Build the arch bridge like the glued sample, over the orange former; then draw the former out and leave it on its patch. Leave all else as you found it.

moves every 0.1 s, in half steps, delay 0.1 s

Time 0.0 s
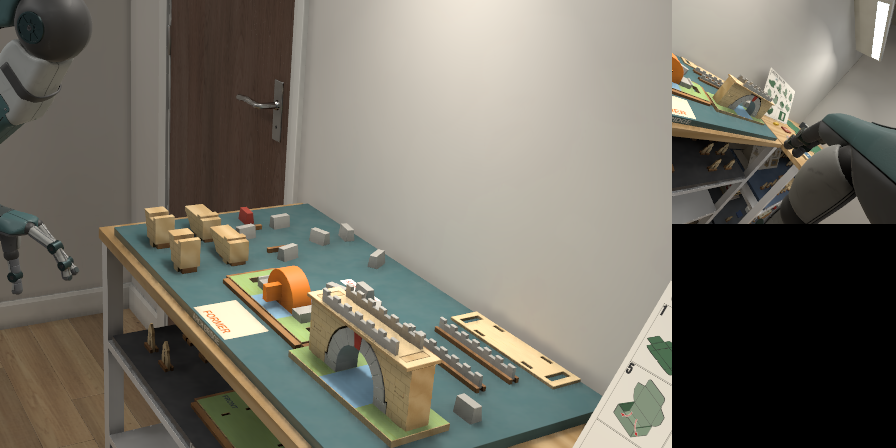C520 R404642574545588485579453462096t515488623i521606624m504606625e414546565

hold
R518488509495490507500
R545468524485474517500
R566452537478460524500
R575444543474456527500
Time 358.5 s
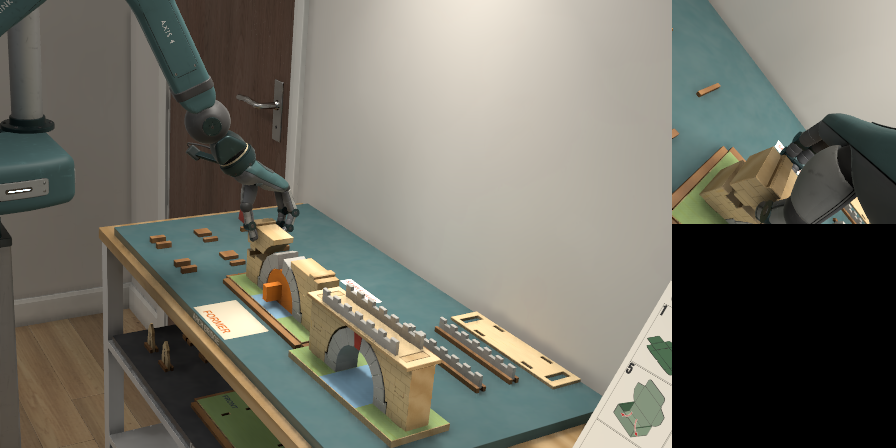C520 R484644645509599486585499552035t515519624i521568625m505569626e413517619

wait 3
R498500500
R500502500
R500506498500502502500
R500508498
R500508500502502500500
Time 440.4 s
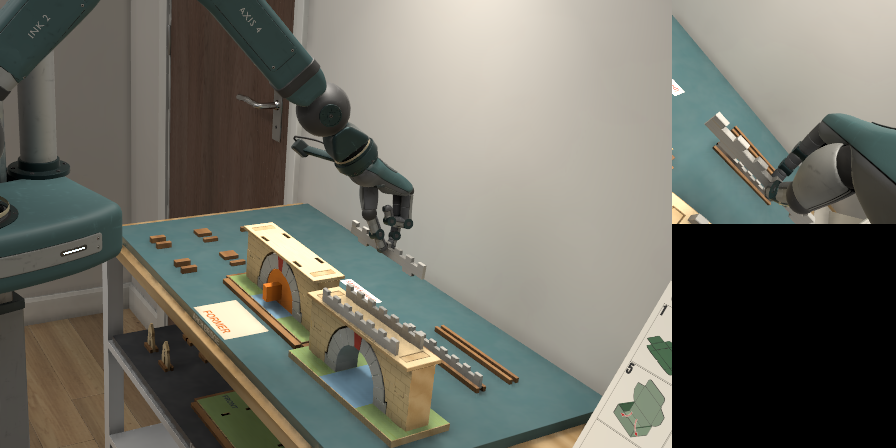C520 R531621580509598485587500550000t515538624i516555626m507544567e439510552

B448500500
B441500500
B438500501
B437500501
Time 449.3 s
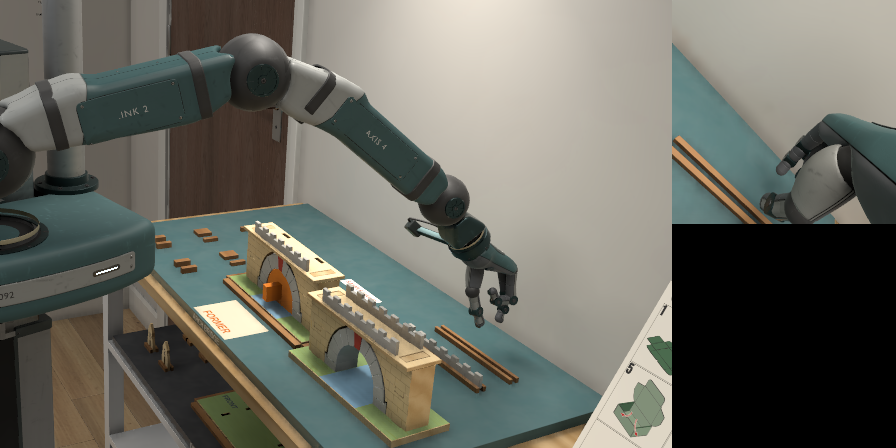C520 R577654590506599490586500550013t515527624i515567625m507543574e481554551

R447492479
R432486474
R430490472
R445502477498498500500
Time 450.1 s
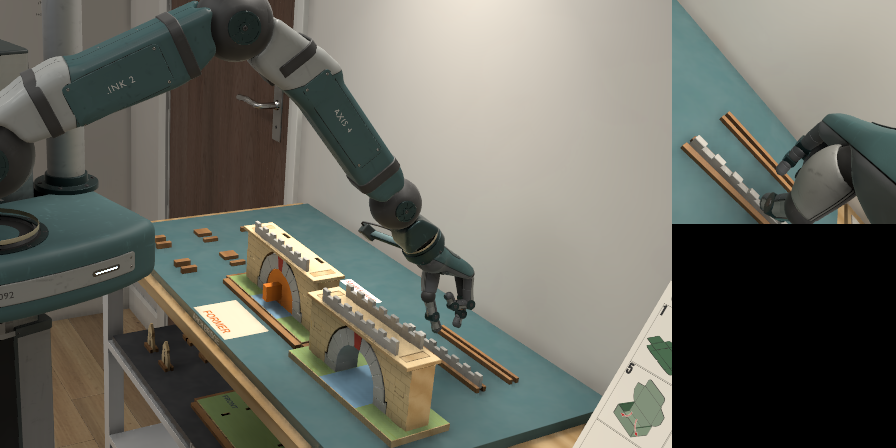C520 R559654583507599489586500551013t515527624i515567625m507543574e475538549

hold
R500522500
R502546498500502500500
R502548498
R502534498
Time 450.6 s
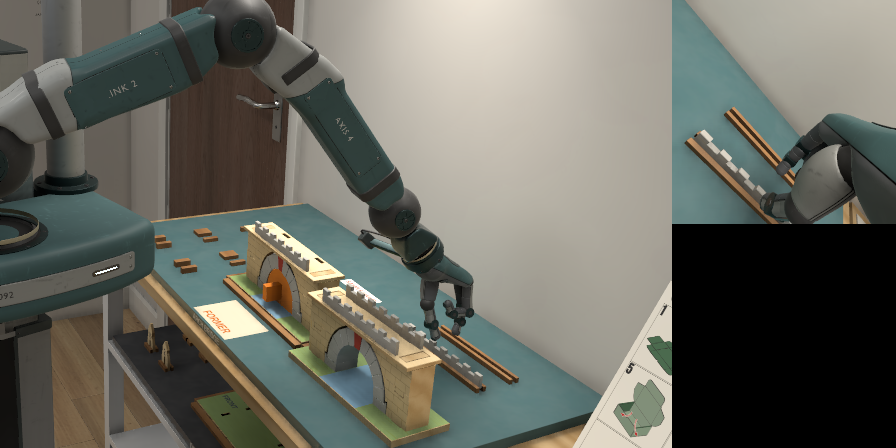C520 R559659583506599489586500551013t515527624i515567625m507543574e476542549

R500522498
R498518498
hold
R500502500
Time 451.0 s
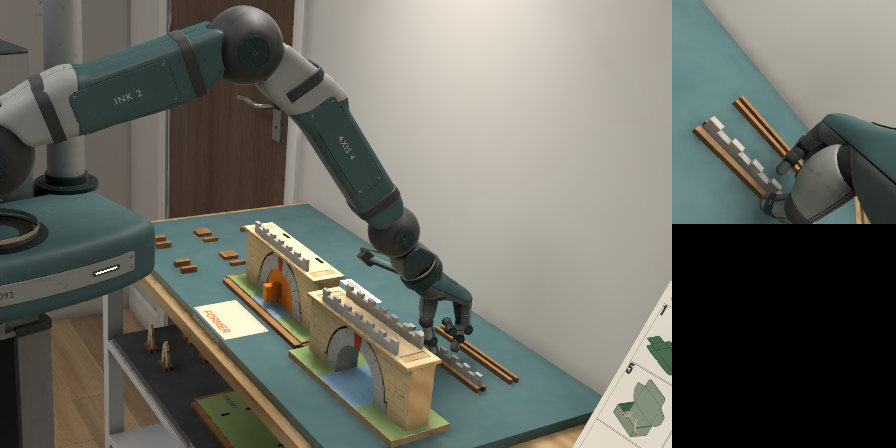C520 R559665582506599489586500551013t515527624i515567625m507543574e478546550

Rt500505500i500496500
hold
Ri500496500
Rt500504500i500496500
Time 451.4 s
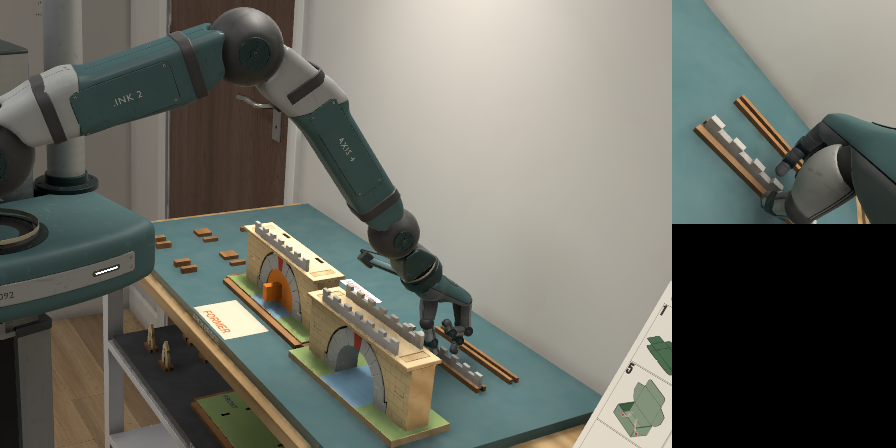C520 R559665582506599489586500551009t515530624i515564625m507543574e478546550

Rt500503500i500496500
Rt500503500i500496500
Rt500504500i500495500
Ri501495500
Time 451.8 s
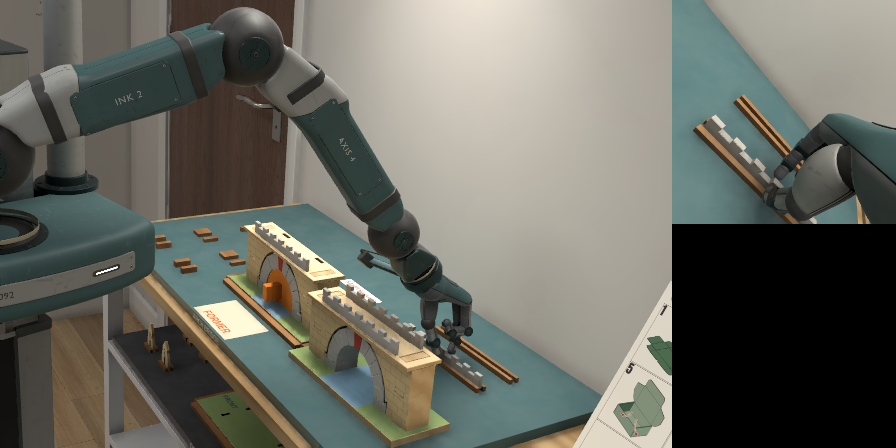C520 R559665582506599489586500551003t515534624i516560625m507543574e478546550

Rt500504500i501495500
Rt500504500i501495500
Rt500499500i500497500
Rt500503498i500496498m500500499
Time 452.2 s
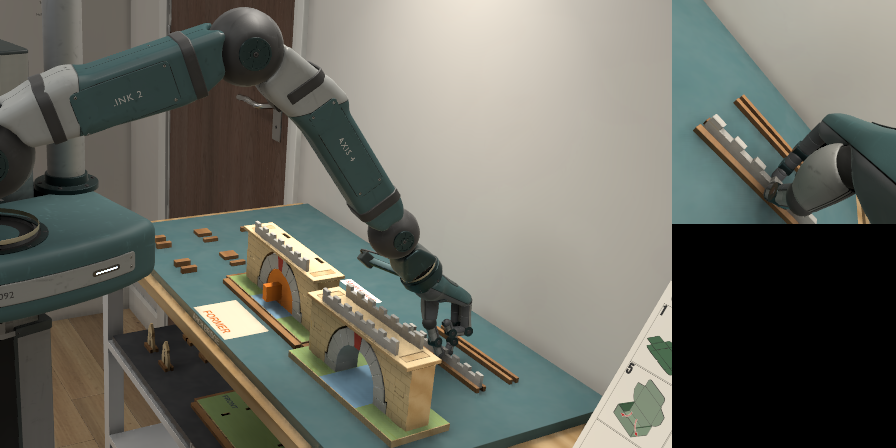C520 R559665582506599489586500551000t515537624i516556626m507543574e478546550

Rt501505498i501495498m500500497
Rt501508498i501495498
R500498500m500500497
R498486500t500506499m500500497
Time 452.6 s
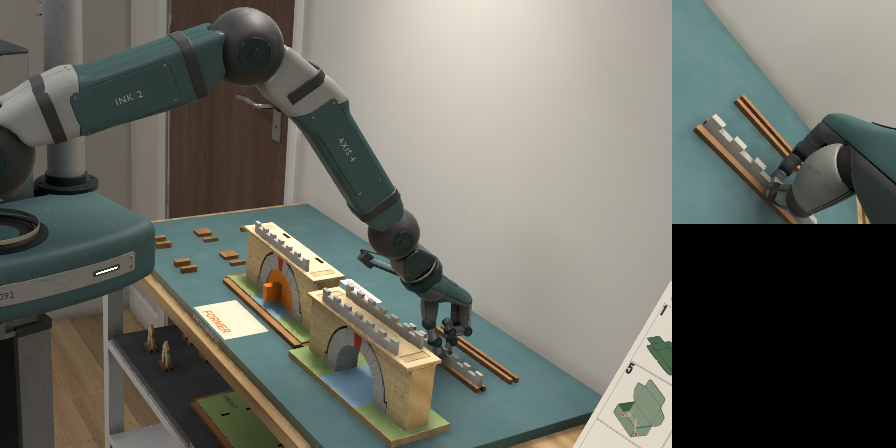C520 R559665582506599489586500551000t515537624i516555625m507543572e478546550

R496470499t500505499i501494498m500500497
R489452496m500500497
R482438493
R476426490
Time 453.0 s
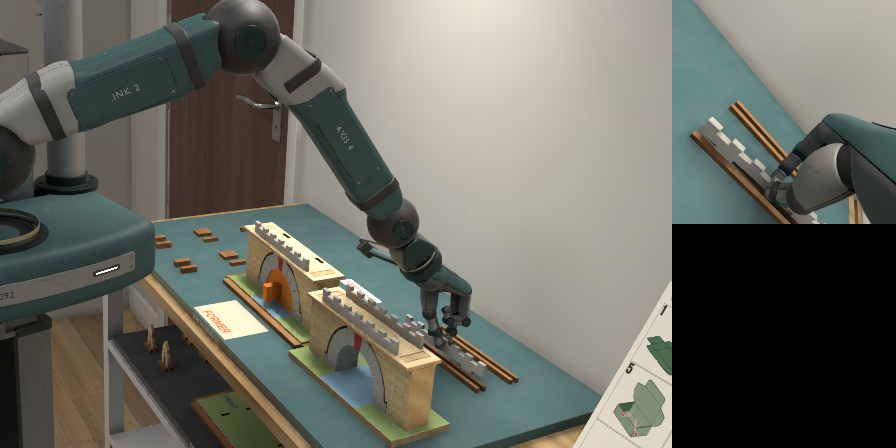C520 R558659582507599489586500551000t515538624i516555625m507543568e476541549

R472420489
R472418489
R470418489500502502500
R470420489
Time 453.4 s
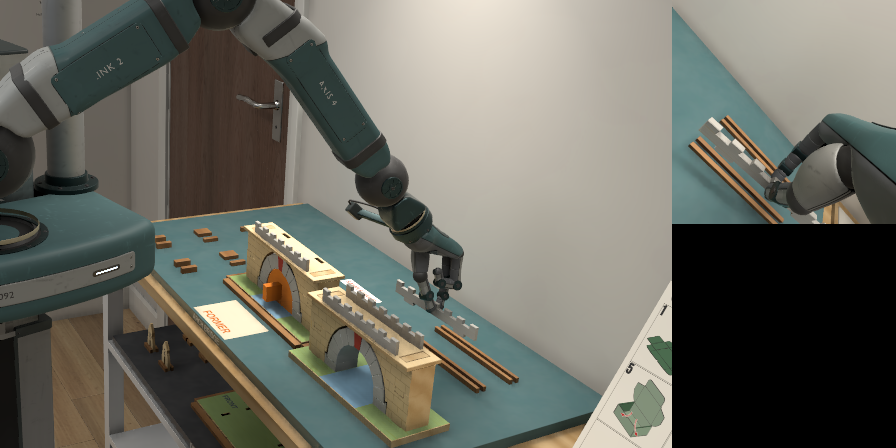C520 R552642580507599489586499551000t515538624i517555625m507543567e468527546

R474428490
R485456495
R495484497m500501499
hold
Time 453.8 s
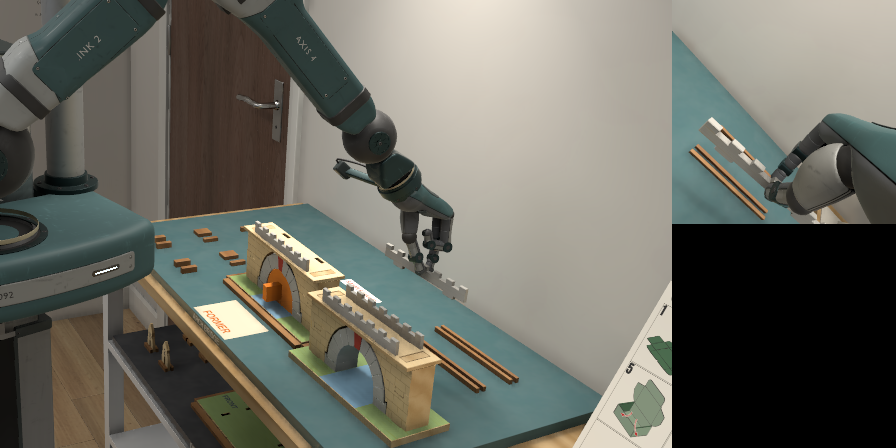C520 R547628578506599490587500550000t515538624i517555625m507543567e459516542

hold
hold
hold
B497500500
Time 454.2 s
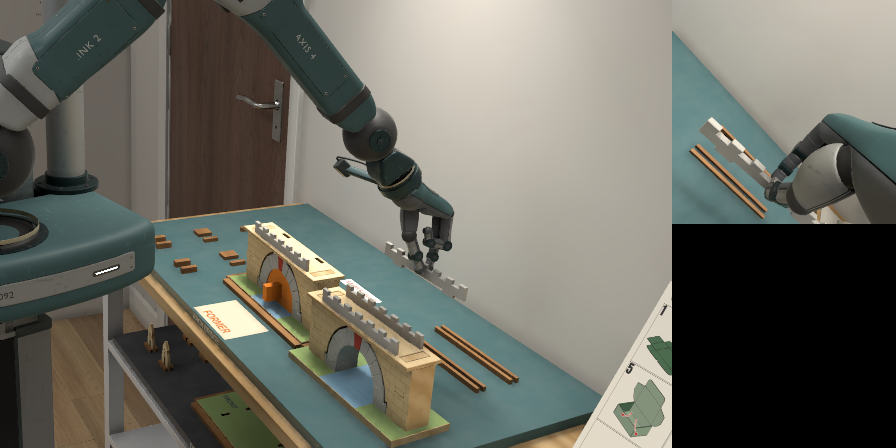C520 R547628578506599489587500550000t515538624i517555625m507544566e459516542

B488500500
R498500502 B476500500
B463500500
B453500501
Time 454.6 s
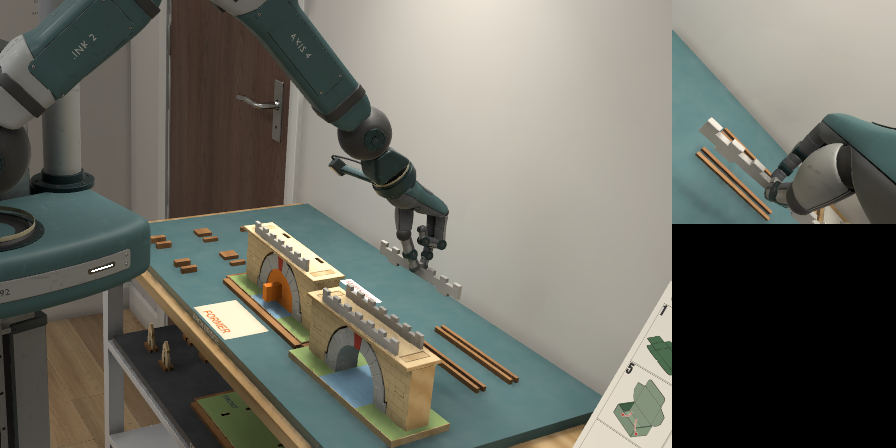C520 R544628581506599490587500550000t515538624i517555625m507544566e456516546

B445500501
B440500501
B437500500
B437500500
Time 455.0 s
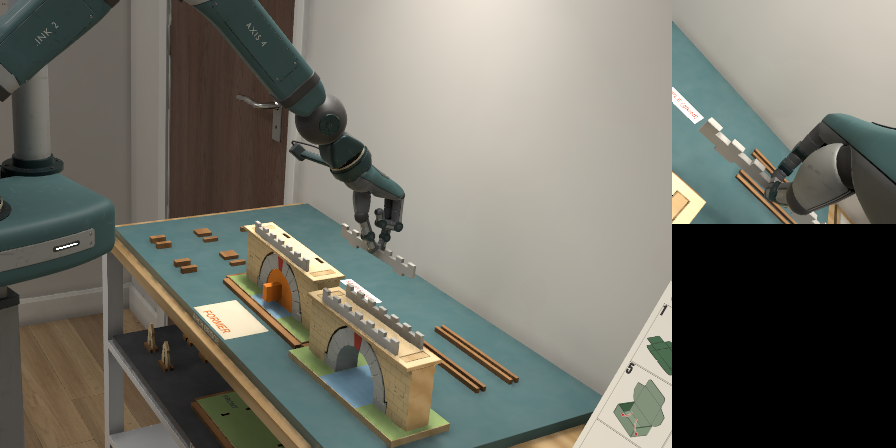C520 R527628599506599490587500550000t515538624i517555625m507544566e439516563

B439500501
B445500501
Rt502506498 B453500501
B463500500
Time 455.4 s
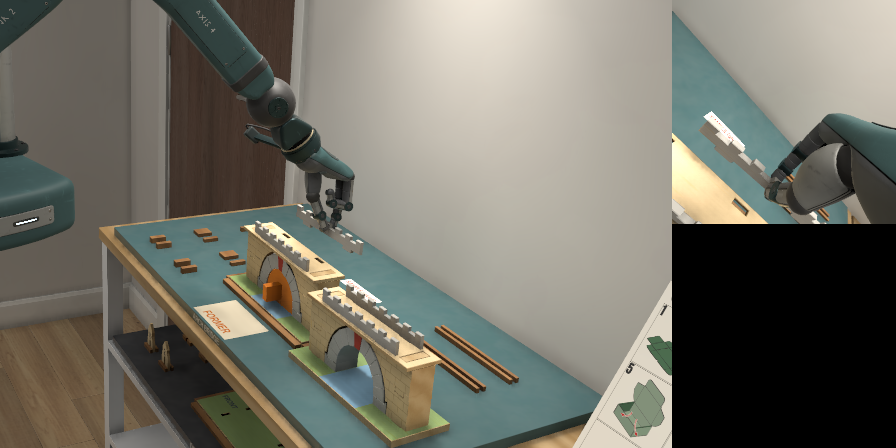C520 R508628618506599489586500550000t515538624i517555625m507544566e421516582

B474500500
B487500500
hold
hold
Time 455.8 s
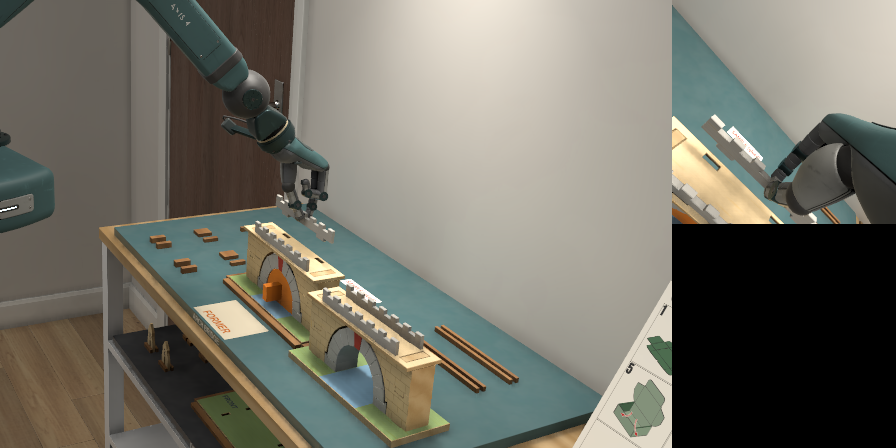C520 R500628627506599489586500550000t516538624i517555625m507544566e413516591

hold
hold
hold
hold
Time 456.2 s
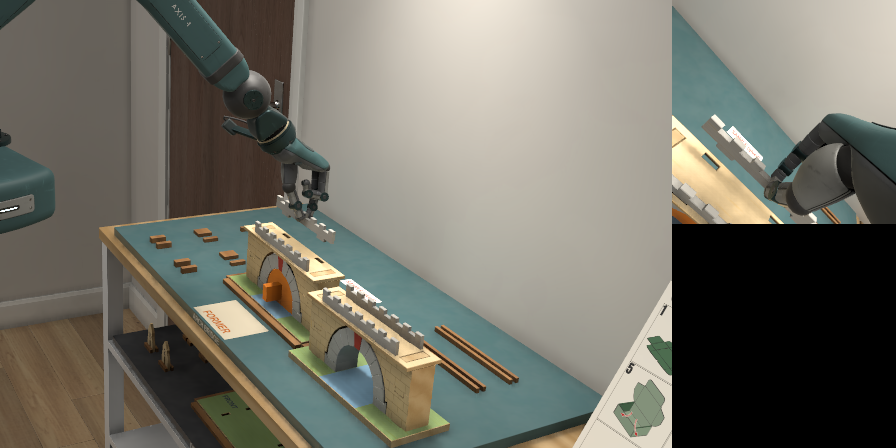C520 R500628626506599490586500550000t516538624i517555625m507544566e413516590

hold
hold
R510500488500502498500
R524500473501506496500
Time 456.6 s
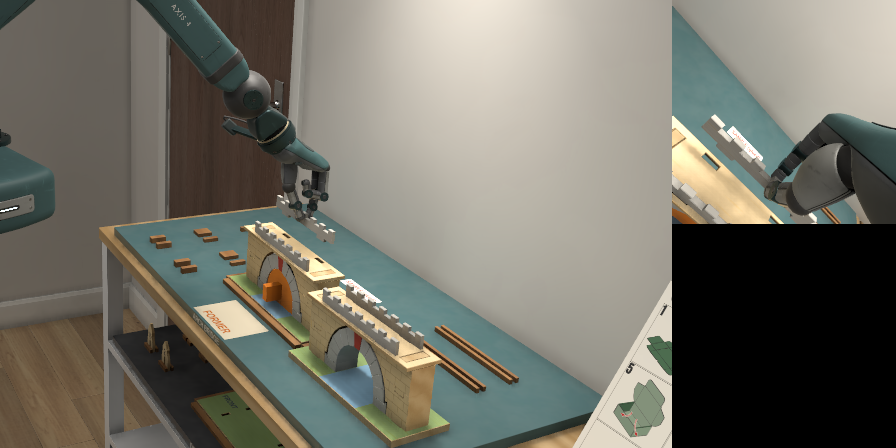C520 R500628626506599490586500550000t516538624i517555625m507544566e413516590

R537500459503510493500
R542500452501510494500
R529500466501506496500
hold
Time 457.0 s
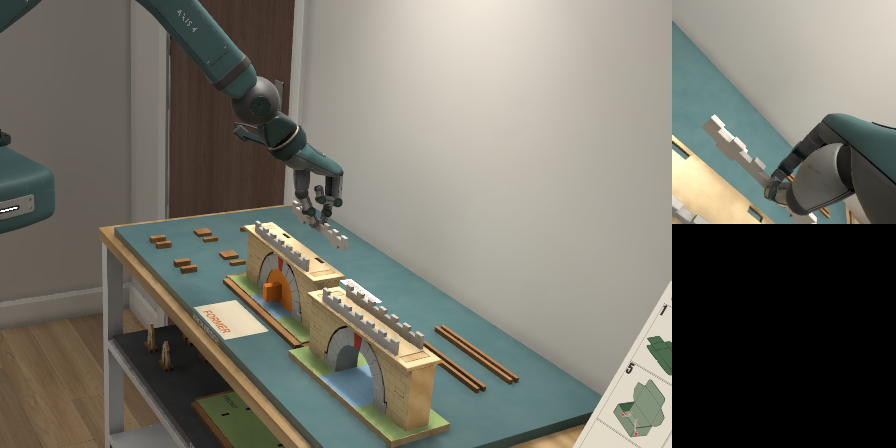C520 R507628619509599490589496545000t516538624i517555625m507544566e415518588

hold
hold
hold
B495500500
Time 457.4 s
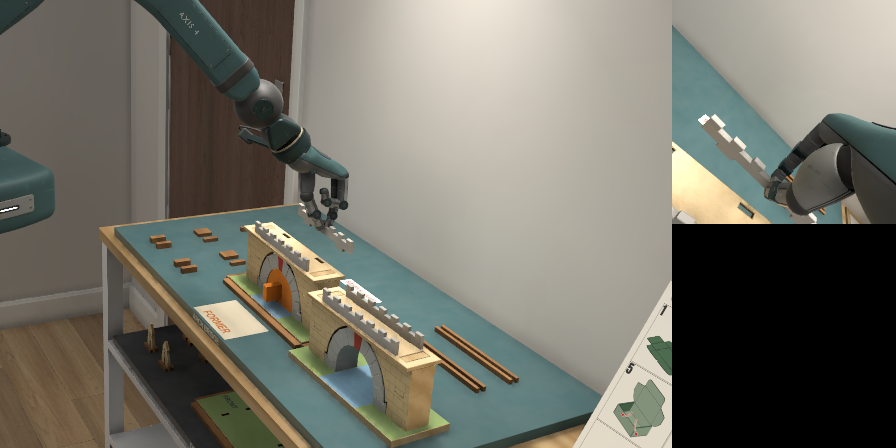C520 R509628617510599490590495544000t516538624i517555625m507544566e416518587

B488500500
B487500500
hold
hold
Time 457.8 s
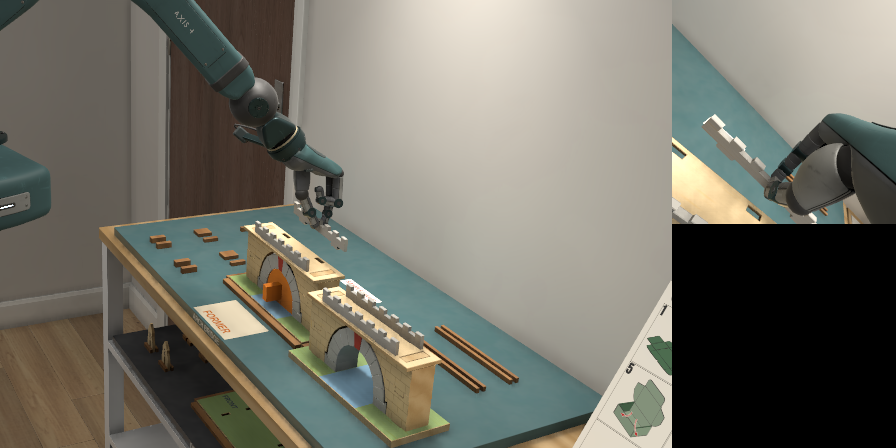C520 R506628620510599490590495544000t516538624i517555625m507544566e413518590

hold
hold
Rt500505498
hold
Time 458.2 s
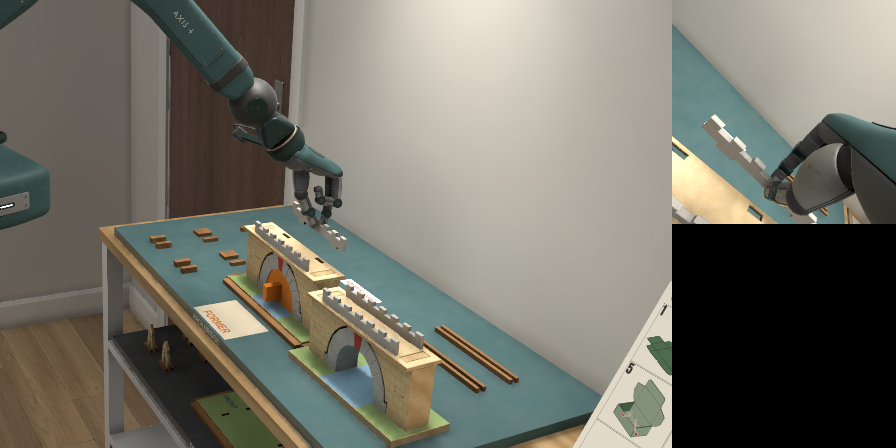C520 R506628620510599490590495544000t516538624i517555625m507544566e413518590

hold
R484512515500496500500
R469524530500492500500
R471526530
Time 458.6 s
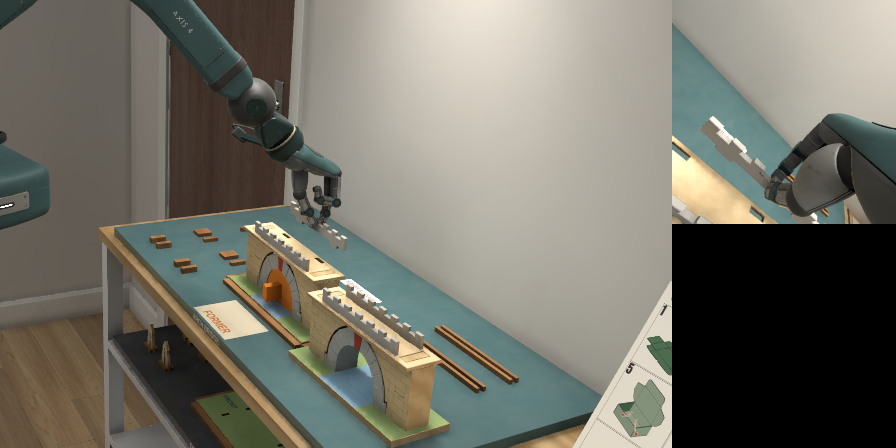C520 R505629621510599490589495545000t515538624i517555625m507544566e413518590

R479522520500496500500
R488520510
R495516505
R500510502
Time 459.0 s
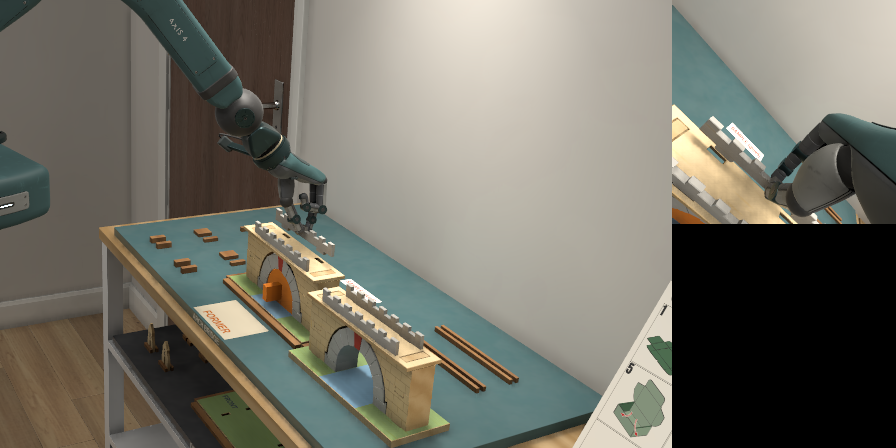C520 R500634626510599491587495548000t515538624i517555625m507544566e413519593

R500504500
R500500500500500498500
hold
R500500500500500500500
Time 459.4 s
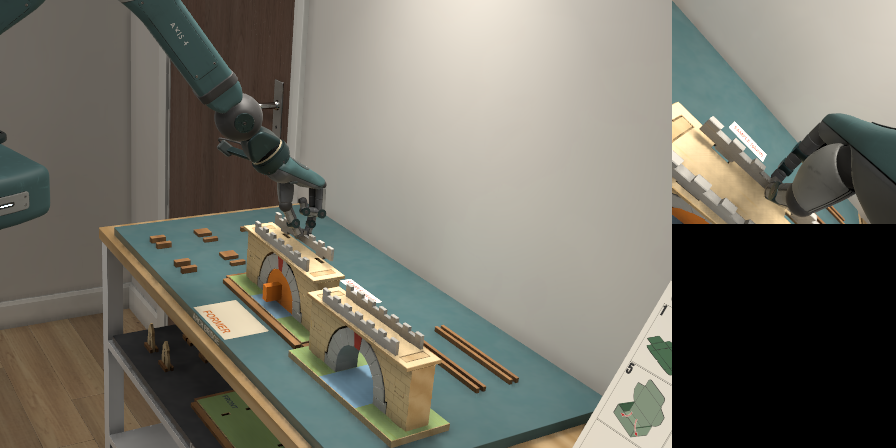C520 R500636626511599491587495548000t515538624i517555625m507544566e414520593

hold
hold
R500502498502502500500
R498506498504504499500
R498508498504506499500
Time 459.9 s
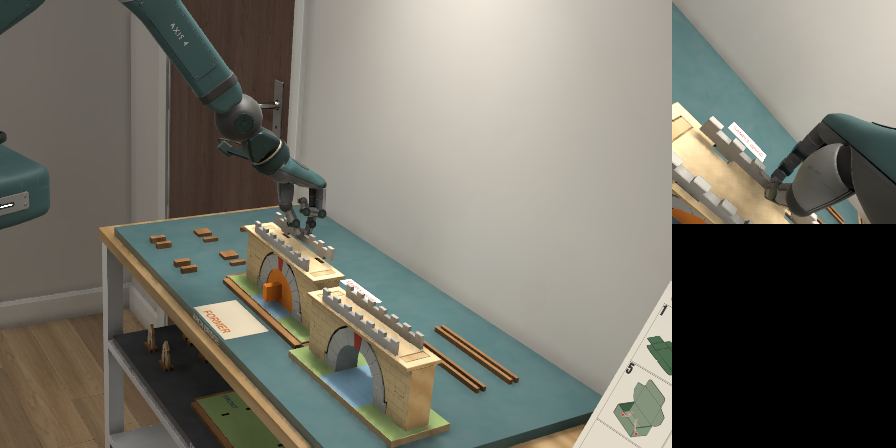C520 R500636626511599491588495548000t515538624i517555625m507544566e414520593

R500508500504504499500
R500508500
R500508500
hold
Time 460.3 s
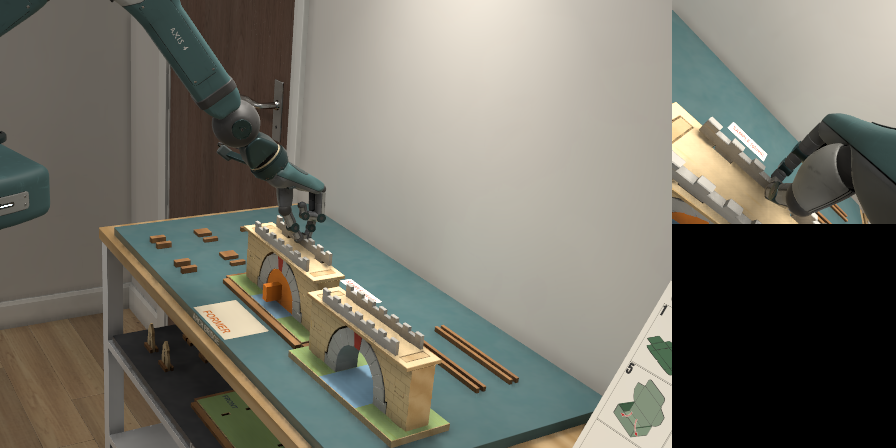C520 R500637626511599493589493545000t515538624i517555625m507544566e415521593

hold
hold
R500502498
R500504498t501504499i500496499
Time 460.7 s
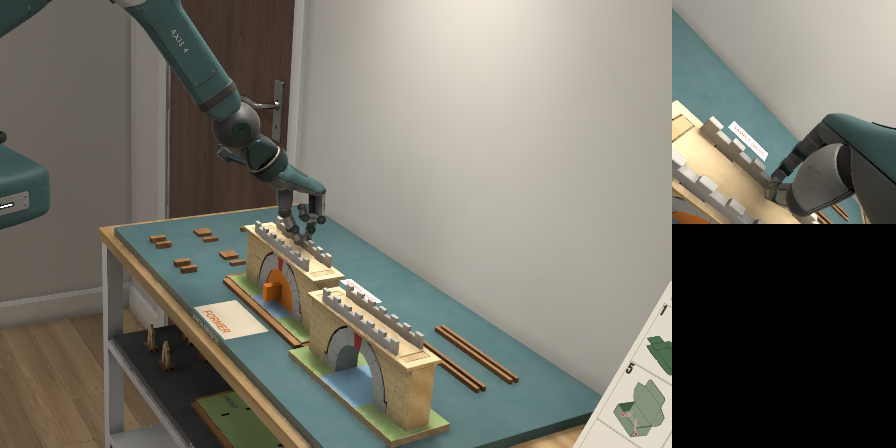C520 R500638626511599493589493545000t515538624i517555625m507544566e415522593

Rt500501500i500499500
Rt500499500i500501500
Rt500497500i500503500
Rt500495500i500505500
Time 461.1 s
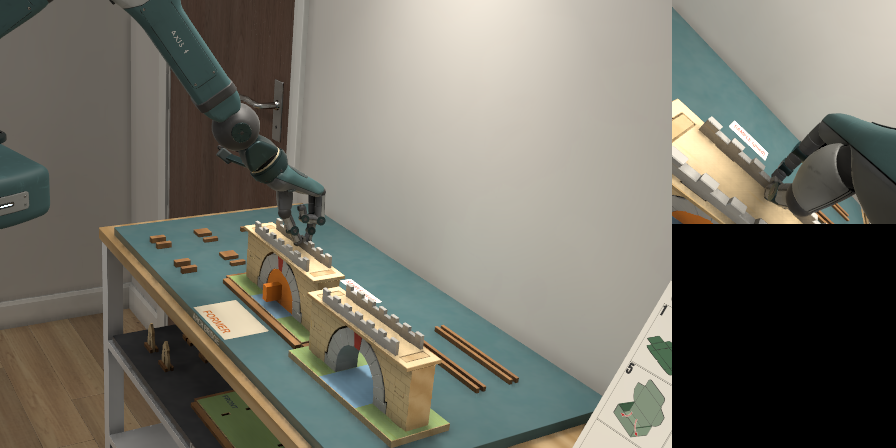C520 R500639626511599493589493545000t515537624i516556626m507544566e415522593

Rt500492500i499509499m500499503
Rt500495500i499507500m500499505
hold
R500498500t500495500i499506500m499500505
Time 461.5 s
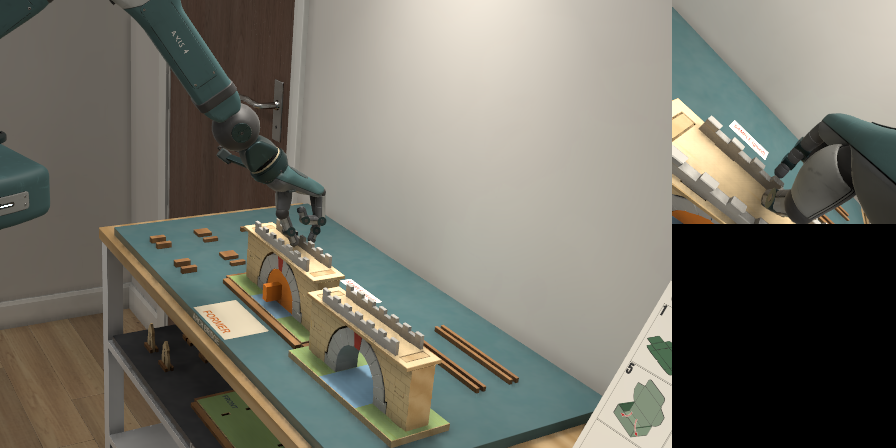C520 R500639626511599493589493545008t515530624i516563625m507543570e415522593

R498482500t500492500i500508500m499500502
R500464498502504500500m500500502
R508456486514518499500i500504500m500500501
R519456472527536501500
